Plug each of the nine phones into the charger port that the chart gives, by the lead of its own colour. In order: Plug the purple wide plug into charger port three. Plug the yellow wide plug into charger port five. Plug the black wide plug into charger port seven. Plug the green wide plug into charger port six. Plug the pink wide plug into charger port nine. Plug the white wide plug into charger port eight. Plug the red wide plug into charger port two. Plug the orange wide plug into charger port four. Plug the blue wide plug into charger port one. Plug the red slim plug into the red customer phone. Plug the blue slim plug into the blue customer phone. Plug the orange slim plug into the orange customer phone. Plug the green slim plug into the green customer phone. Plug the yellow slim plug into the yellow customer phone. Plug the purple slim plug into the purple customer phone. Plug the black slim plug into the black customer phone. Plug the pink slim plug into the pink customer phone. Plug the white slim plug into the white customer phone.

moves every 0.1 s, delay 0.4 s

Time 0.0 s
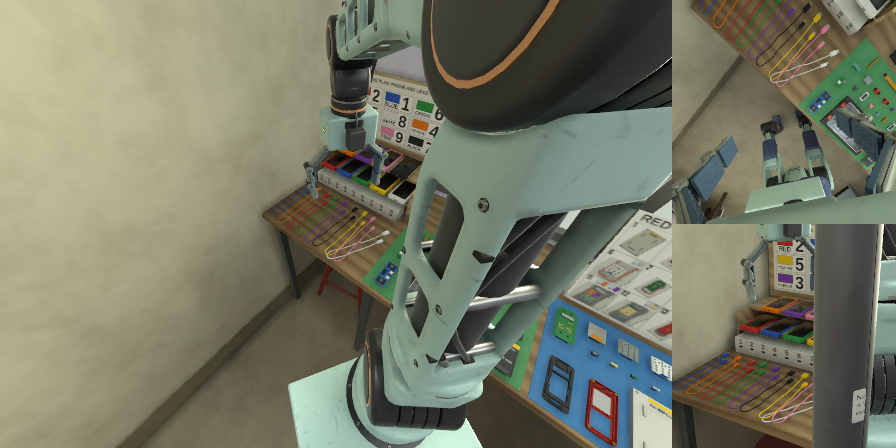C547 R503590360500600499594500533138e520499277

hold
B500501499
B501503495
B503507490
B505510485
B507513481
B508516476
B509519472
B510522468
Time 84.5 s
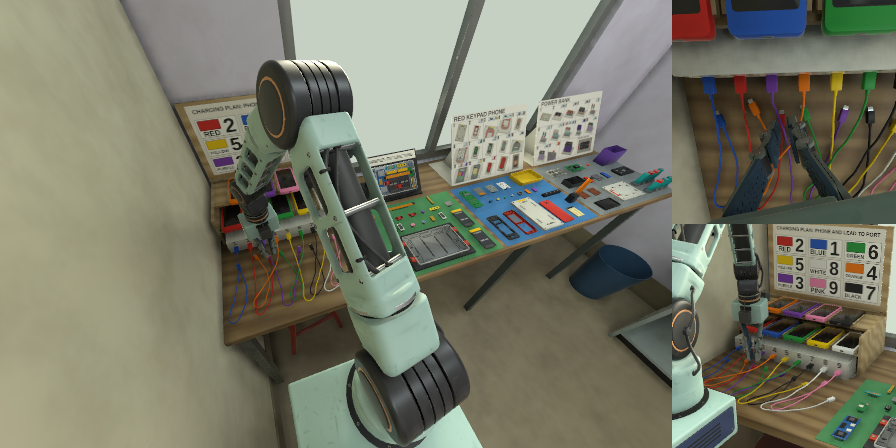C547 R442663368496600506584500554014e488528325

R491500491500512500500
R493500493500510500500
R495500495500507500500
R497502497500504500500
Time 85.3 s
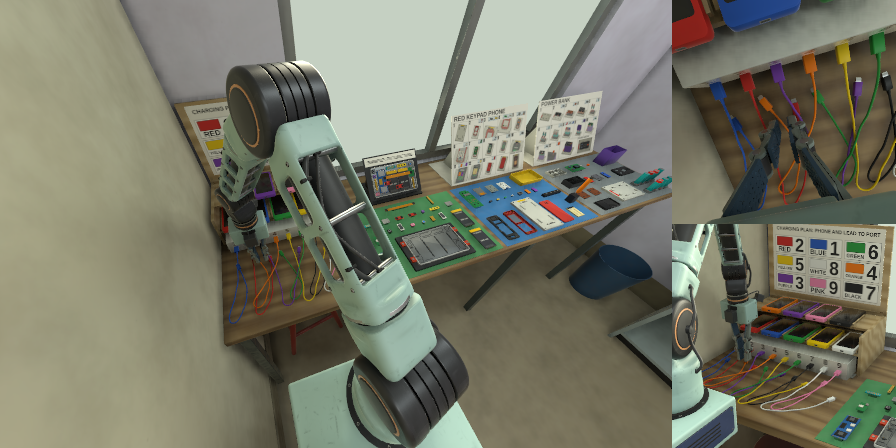C547 R436663363498600506595500531014e481528320

R506504503
R512501505
R514500505
R512500505
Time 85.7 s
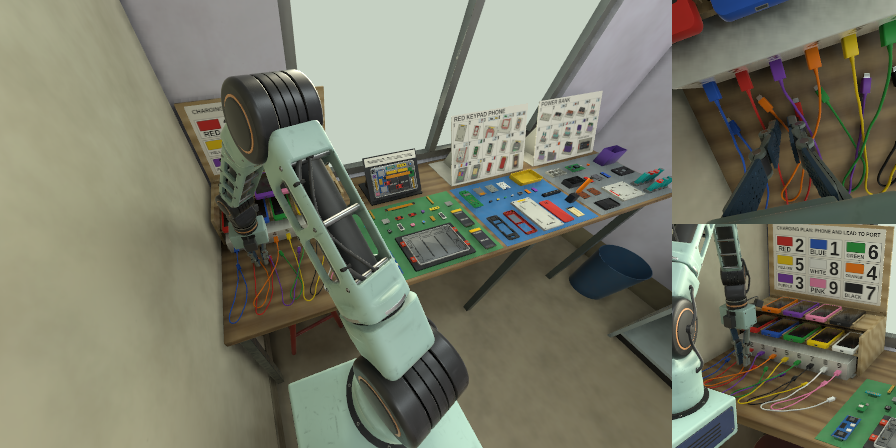C547 R436668362498600506595500530014e479530321

R507500503
hold
hold
hold
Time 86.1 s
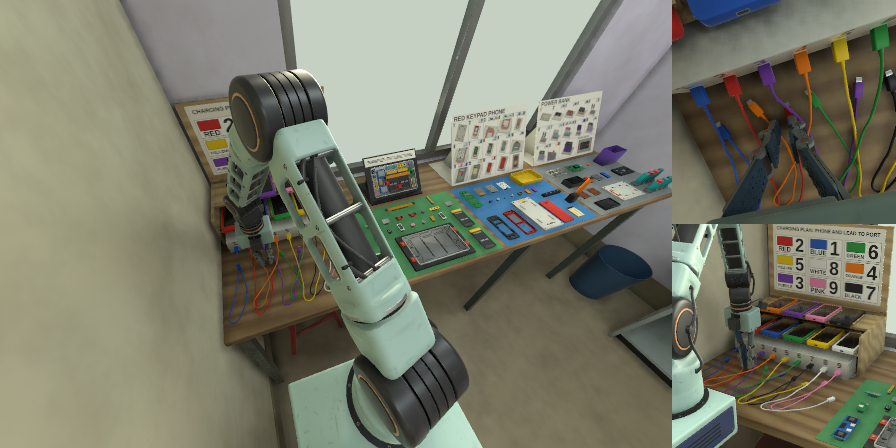C547 R440669364498600506595500530014e481530322

R500504501500500500503
R500507503
R500506503
R500502501
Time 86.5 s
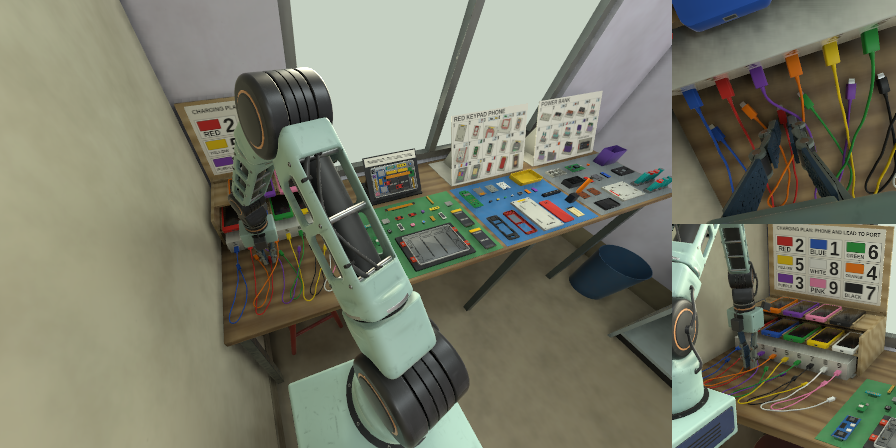C547 R441669365498600506595500530014e482530323

hold
hold
hold
hold
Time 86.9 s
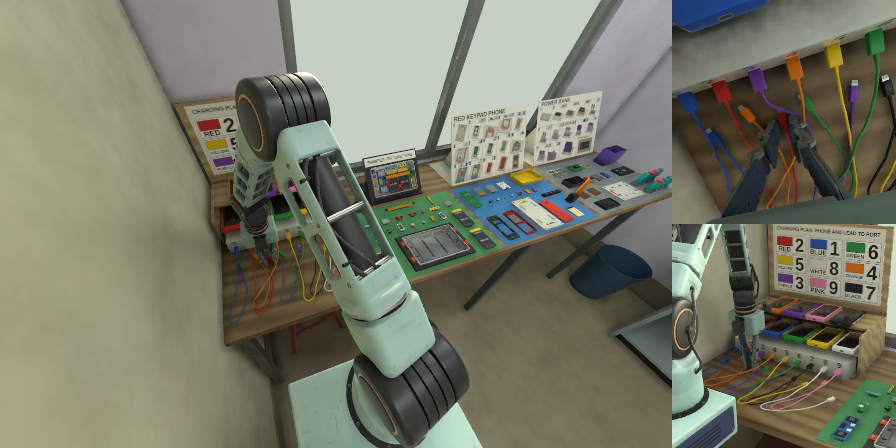C547 R441671366498600506595500530017e482532324

R500500500500500500492
R500500500500500500492
R500500500500500500492
R500500500501500500494
R500500500501500500494
R500500500500500500494
hold
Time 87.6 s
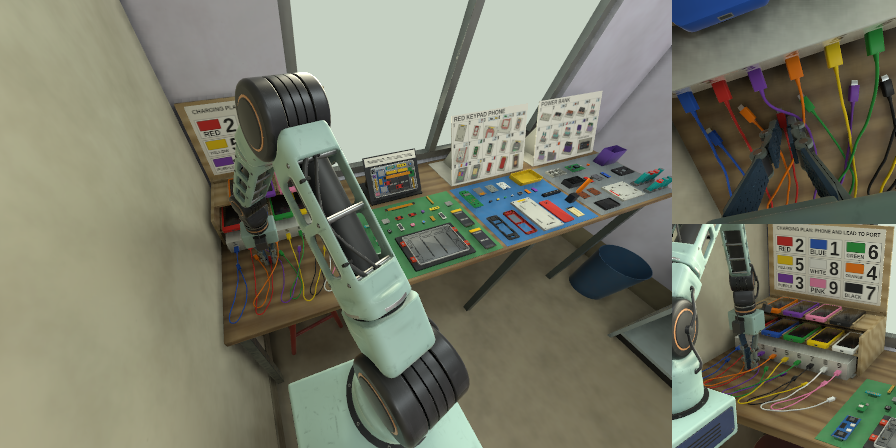C547 R441671366498600506595500530012e482532324

hold
hold
R495496497
R489492494
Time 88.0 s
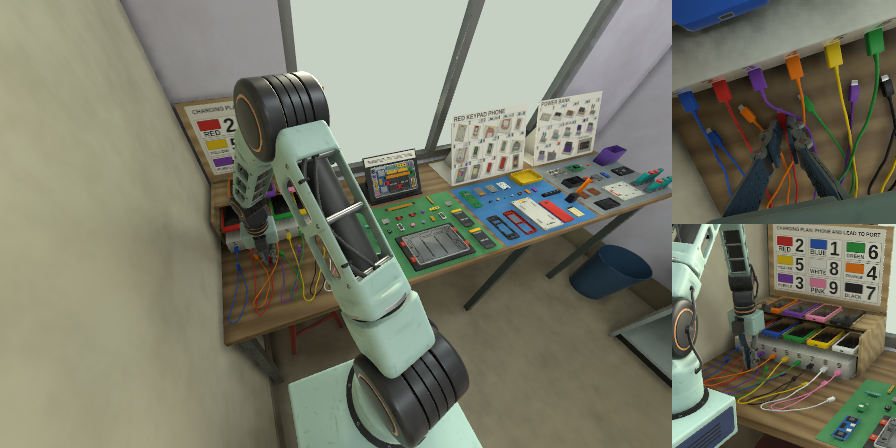C547 R441671366498600507595500530011e481531324

R486491492
R486492492
R491487496
R493480501
R488479506
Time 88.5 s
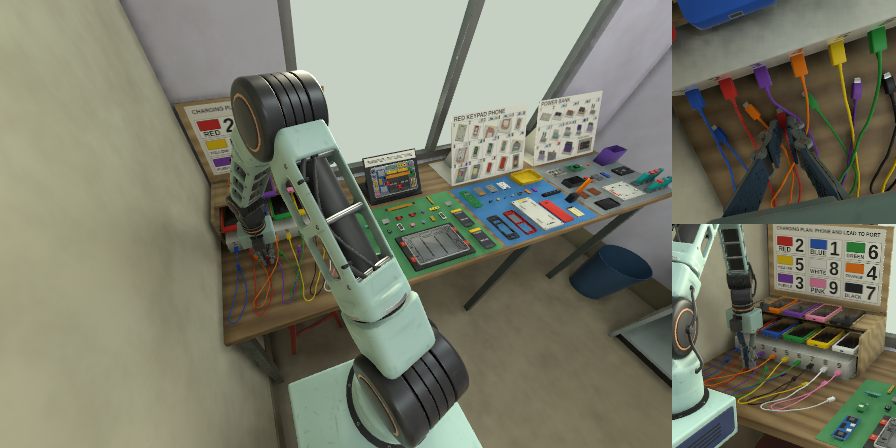C547 R439669364498600507595500530011e481531322

R479484511500499500500
R468486516500498500500
R462484519
R465485518
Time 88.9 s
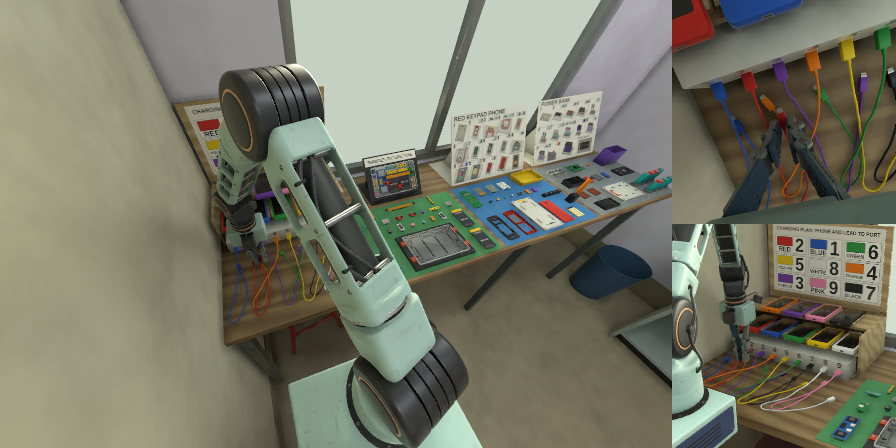C547 R435664362498600507595500530011e480528319

R472489515501499501500
R483494512
R491498510
R496500505
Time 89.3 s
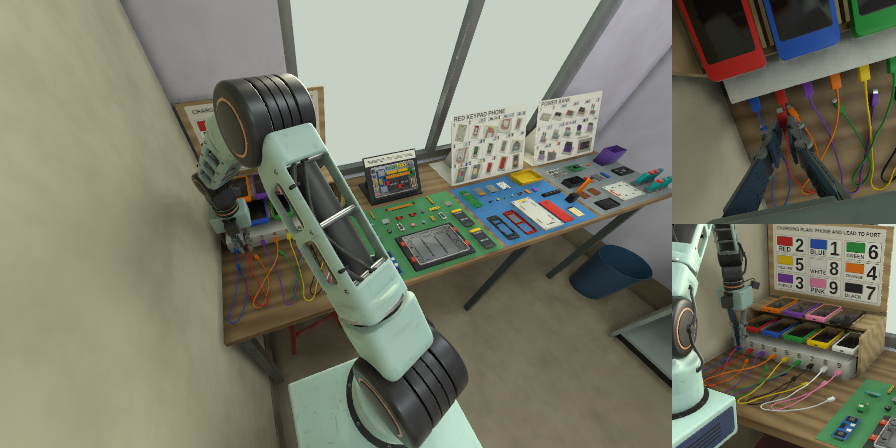C547 R422656369498600506595500532011e476532320

R499500502
R500500500
hold
hold
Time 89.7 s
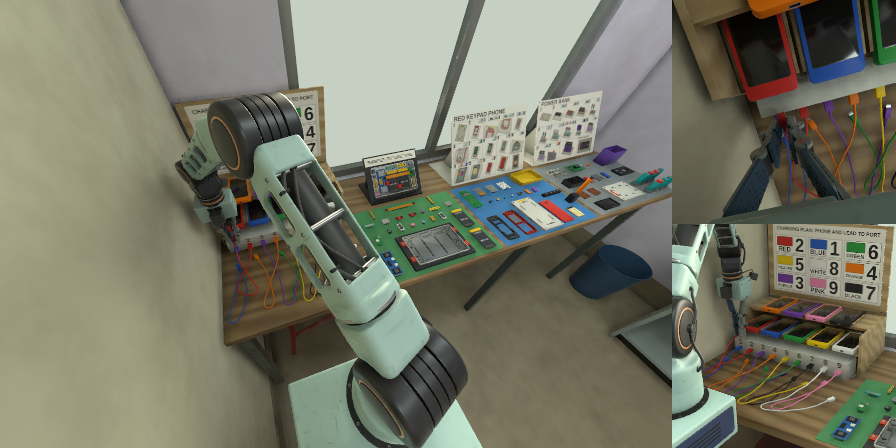C547 R414653374497600507595500533011e473537322

hold
hold
hold
hold
